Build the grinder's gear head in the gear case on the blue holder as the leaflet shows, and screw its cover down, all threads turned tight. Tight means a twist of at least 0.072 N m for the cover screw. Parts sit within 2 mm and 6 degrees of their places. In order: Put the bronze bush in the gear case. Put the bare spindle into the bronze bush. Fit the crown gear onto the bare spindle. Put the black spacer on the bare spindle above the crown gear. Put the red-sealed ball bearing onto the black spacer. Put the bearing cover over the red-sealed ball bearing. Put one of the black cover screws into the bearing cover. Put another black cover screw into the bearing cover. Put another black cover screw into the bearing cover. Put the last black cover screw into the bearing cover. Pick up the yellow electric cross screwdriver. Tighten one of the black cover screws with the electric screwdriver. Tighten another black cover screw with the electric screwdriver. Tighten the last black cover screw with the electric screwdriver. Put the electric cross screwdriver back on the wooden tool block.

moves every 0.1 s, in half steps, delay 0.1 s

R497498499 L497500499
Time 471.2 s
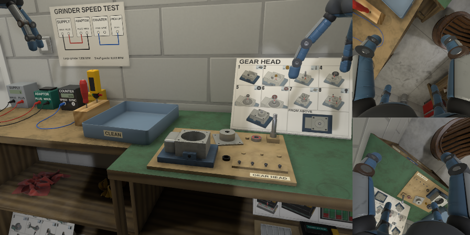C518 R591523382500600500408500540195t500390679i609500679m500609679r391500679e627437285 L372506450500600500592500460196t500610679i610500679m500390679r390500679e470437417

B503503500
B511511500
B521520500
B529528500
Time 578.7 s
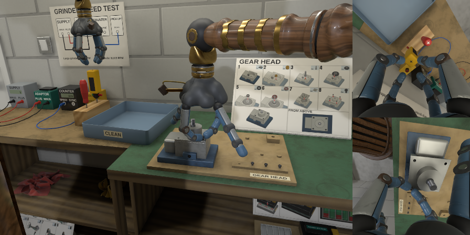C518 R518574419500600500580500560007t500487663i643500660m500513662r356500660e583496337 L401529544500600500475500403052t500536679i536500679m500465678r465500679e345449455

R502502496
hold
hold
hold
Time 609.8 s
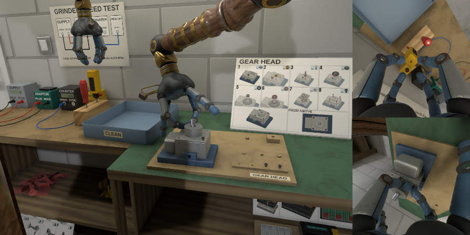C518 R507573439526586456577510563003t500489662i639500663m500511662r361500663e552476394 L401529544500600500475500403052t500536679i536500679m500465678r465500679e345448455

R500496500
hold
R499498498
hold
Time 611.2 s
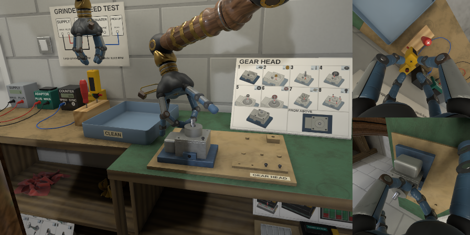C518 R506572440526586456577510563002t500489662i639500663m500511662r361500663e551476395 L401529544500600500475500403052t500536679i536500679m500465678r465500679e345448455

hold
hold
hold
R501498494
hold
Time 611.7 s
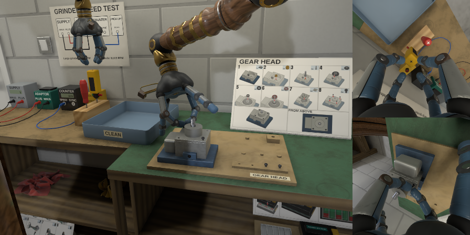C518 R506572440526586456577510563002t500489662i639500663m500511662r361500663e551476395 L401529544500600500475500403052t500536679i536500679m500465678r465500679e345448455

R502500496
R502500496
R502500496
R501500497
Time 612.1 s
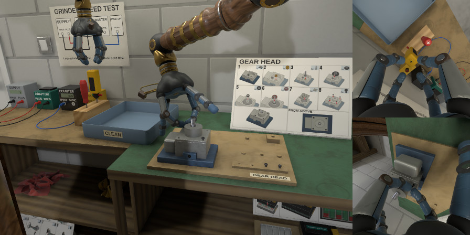C518 R506572440526586456577510563002t500489662i639500663m500511662r361500663e551476395 L401529544500600500475500403052t500536679i536500679m500465678r465500679e345448455

R501500497
hold
hold
hold
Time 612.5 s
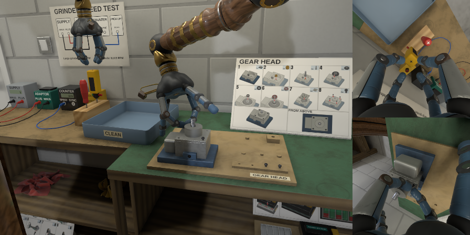C518 R506572440526586456577510563002t500489662i639500663m500511662r361500663e551476395 L401529544500600500475500403052t500536679i536500679m500465678r465500679e345448455

hold
R503498493
hold
R503500493
hold
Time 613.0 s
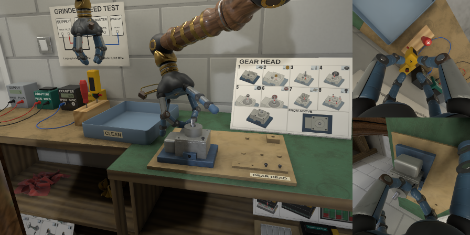C518 R506572439526586456577510563002t500489662i639500663m500511662r361500663e552476395 L401529544500600500475500403052t500536679i536500679m500465678r465500679e345448455

R501500497
hold
R501502497
hold
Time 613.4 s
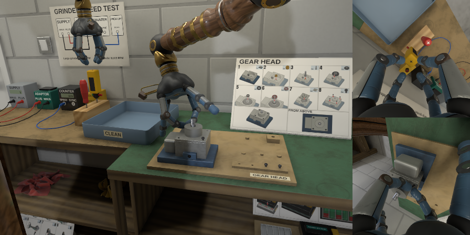C518 R506572439526586456577510563002t500489662i639500663m500511662r361500663e552476395 L401529544500600500475500403052t500536679i536500679m500465678r465500679e345448455

R501500497
R499498498
hold
R499498498
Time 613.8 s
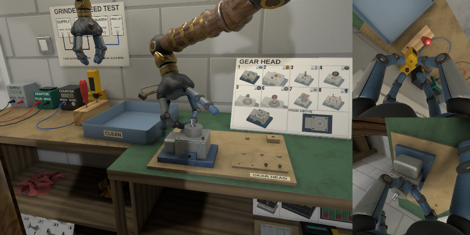C518 R506573439526586456577510563002t500489662i639500663m500511662r361500663e551476395 L401529544500600500475500403052t500536679i536500679m500465678r465500679e345448455

hold
hold
hold
hold
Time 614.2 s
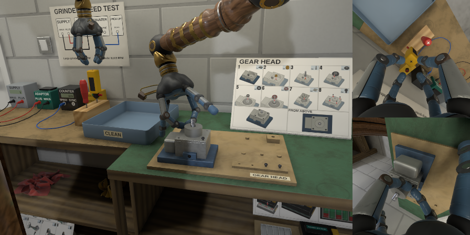C518 R506573440526586456577510563002t500489662i639500663m500511662r361500663e551476395 L401529544500600500475500403052t500536679i536500679m500465678r465500679e345448455

R502498499
R500498500
hold
R499498498
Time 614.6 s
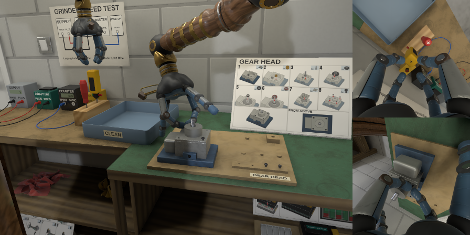C518 R506573440526586456577510563002t500489662i639500663m500511662r361500663e551476395 L401529544500600500475500403052t500536679i536500679m500465678r465500679e345448455

R499498498
R500500500
R500500500
hold
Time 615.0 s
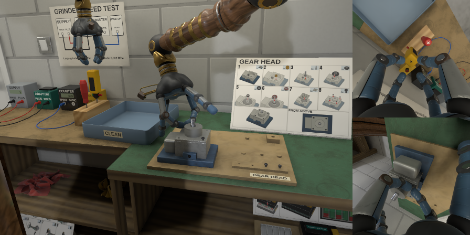C518 R506573440526586456577510563002t500489662i639500663m500511662r361500663e550476395 L401529544500600500475500403052t500536679i536500679m500465678r465500679e345448455

R499498498
hold
hold
hold
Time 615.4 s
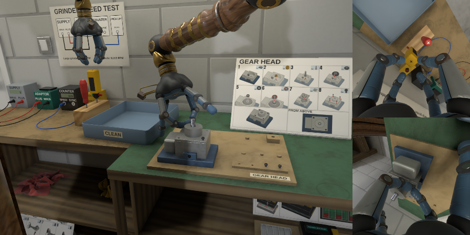C518 R505573441526586456577510563002t500489662i639500663m500511662r361500663e550476396 L401529544500600500475500403052t500536679i536500679m500465678r465500679e345448455

R501500497
hold
R501498497
hold
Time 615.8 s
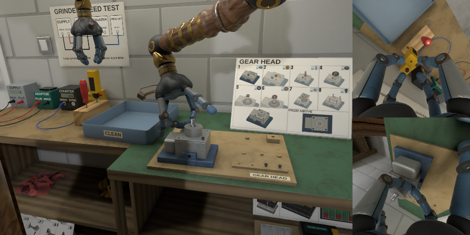C518 R505573441526586456577510563003t500489663i639500663m500511662r361500663e549477396 L401529544500600500475500403052t500536679i536500679m500465678r465500679e345448455

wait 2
Rt500499500i501500499m500501500r498500498
Rt500495500i504500497m500505500r495500496
Rt500492500i506500495m500508500r493500494
Ri506500496m500507501
hold
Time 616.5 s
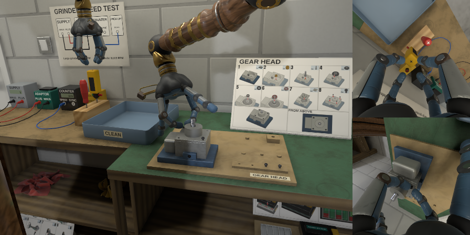C518 R505573441526586456577510563014t500483663i643500659m500516662r355500659e549476396 L401529544500600500475500403052t500536679i536500679m500465678r465500679e345448455

hold
R501490497r498500498
R501484497
R501480497
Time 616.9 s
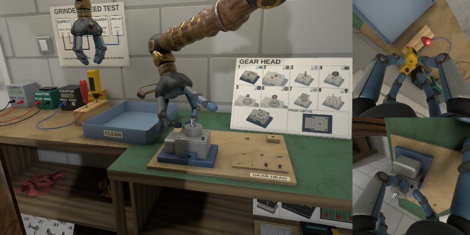C518 R505572441526586456577510564018t500481663i646500657m500519663r356500659e550476396 L401529544500600500475500403052t500536679i536500679m500465678r465500679e345448455

R502478496
R504472495501498502500e510480508
R507464493502496503500t500497500m500503500e521468508
R513462487507490507500t500492500m500509500e541470493
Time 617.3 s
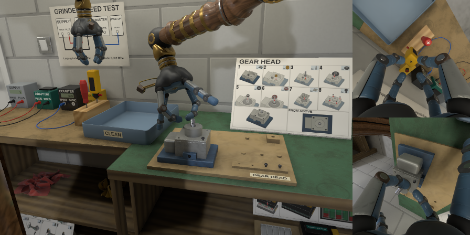C518 R506566441526586457576510564018t500481663i646500657m500519663r356500659e552474396 L401529544500600500475500403052t500536679i536500679m500465678r465500679e345448455

R523464481511484514500t500487500m500514500e560478475
R531474474513480518500m500511500
R535484473514478519500
R534492472515478521500
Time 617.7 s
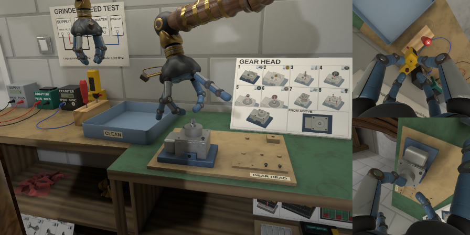C518 R510560437521592468565511575043t500468663i646500657m500531663r356500659e566468390 L401529544500600500475500403052t500536679i536500679m500465678r465500679e345448455

R532494473517478520500
R534498472517476520500e562494437
R534500472517476520500
R535506473517478520500
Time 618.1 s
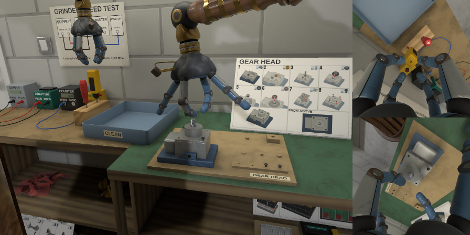C518 R517560432511598484549509587045t500467663i646500657m500532663r356500659e582468375 L401529544500600500475500403052t500536679i536500679m500465678r465500679e345449455

R535512473515478521500
R532522473514478519500
R532532475516478518500
R525550480513484513500e520518438
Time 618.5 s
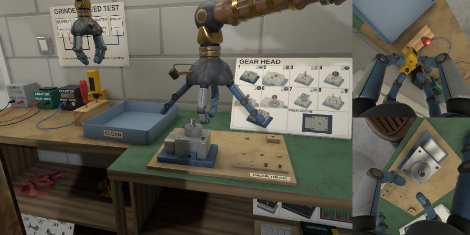C518 R524564427498600497532504595045t500467663i646500657m500532663r356500659e594469357 L401529544500600500475500403052t500536679i536500679m500465678r465500679e345449455

R517562485509490511500e505524459
R508558490506494506500
R504542495
R501522497500500500500
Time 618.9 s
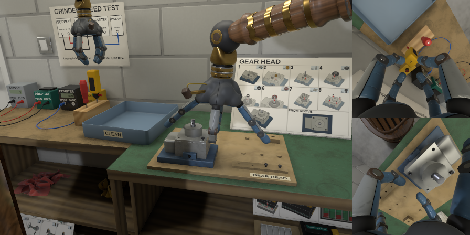C518 R527576425491600503524500597045t500467663i646500657m500532663r356500659e596474346 L401529544500600500475500403052t500536679i536500679m500465678r465500679e345449455

hold
hold
hold
R501498497
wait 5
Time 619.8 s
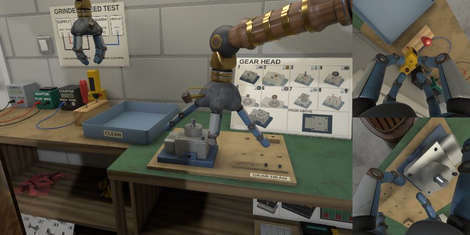C518 R527578425491600502524500597045t500467663i646500657m500532663r356500659e595475346 L401529544500600500475500403052t500536679i536500679m500465678r465500679e345449455

R499498498
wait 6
R499500498
R494500499
R493500500
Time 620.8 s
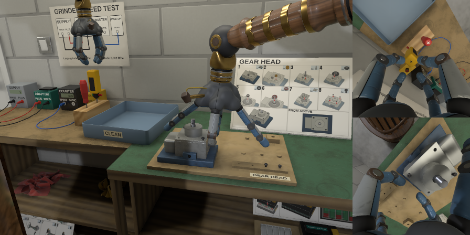C518 R527578426491600502524500597045t500467663i646500657m500532663r356500659e595475346 L401529544500600500475500403052t500536679i536500679m500465678r465500679e345449455

R493500500
R494498499
R496498498
hold
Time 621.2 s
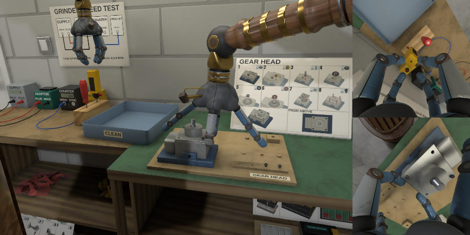C518 R525578426492600502524500597045t500467663i646500657m500532663r356500659e595476347 L401529544500600500475500403052t500536679i536500679m500465678r465500679e345449455

R498500497
hold
hold
hold
R510490494500506500500t500504500m500494500r498500498
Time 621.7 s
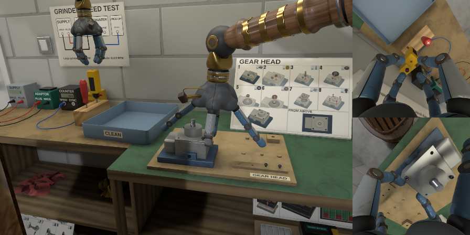C518 R525578426492600502524500597046t500467663i646500657m500532663r356500659e594476348 L401529544500600500475500403052t500536679i536500679m500465678r465500679e345449455

R523480488499512498500t500510500m500489500
R541466479499520498500t500510500m500488500
R555456471498526497500t500501500m500499499e528476461
R563452465498530497500t500505497i497500503m500491495r499500499e529472456
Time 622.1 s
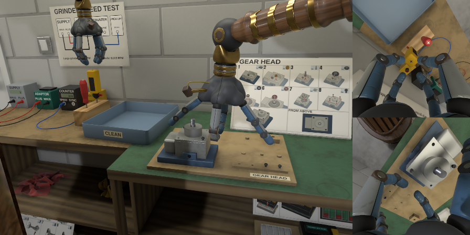C518 R531573423493600503536500593026t500477663i646500657m500522663r357500660e597475343 L401529544500600500475500403052t500536679i536500679m500465678r465500679e345449455

R564454467498532497500t500502500i501500500m500497500r497500497e527476452
R567462468495534496500t500504501e521482451
R566472466495534496500t500500502i501500499m500502502e516486454
R564490467497532495500t500504498i498500502m500493496r499500499e512494455
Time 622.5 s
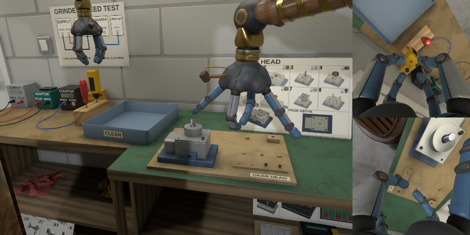C518 R546563416496600502558501581021t500479663i646500658m500519663r357500661e603469331 L401528544500600500475500403052t500536679i536500679m500465678r465500679e345449455

R559510470498530497500t500502500i500500499m500499500r497500497e505504459
R551538473498526497500t500502498i500500499m500496498r497500497
R543562478498520497500t500500501i503500497m500503502r495500496
R526576486499512498500i503500497
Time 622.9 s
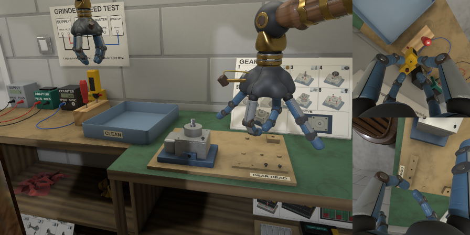C518 R558568410499600501574500567016t500481661i641500662m500516661r359500662e605470320 L401529544500600500475500403052t500536679i536500679m500465678r465500679e345449455

R515578490499508498500i503500497e480534503
R507562496i503500497e485526510
R502540496i503500497e489518509
R498520497i503500497
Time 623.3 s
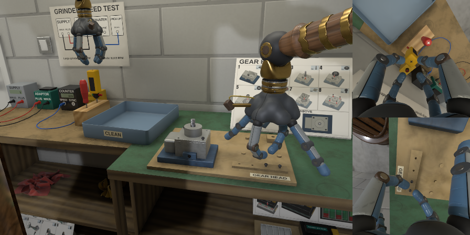C518 R561584409500600500578501563018t500481662i640500663m500519662r354500658e601477319 L401529544500600500475500403052t500536679i536500679m500465678r465500679e345449455

hold
Ri507500494
hold
Ri507500494
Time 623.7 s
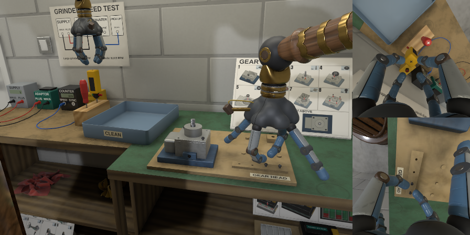C518 R561585409500600500577500563018t500481662i641500662m500519662r354500657e601478319 L401529544500600500475500403052t500536679i536500679m500465678r465500679e345449455

hold
hold
hold
R500514500
R501530502
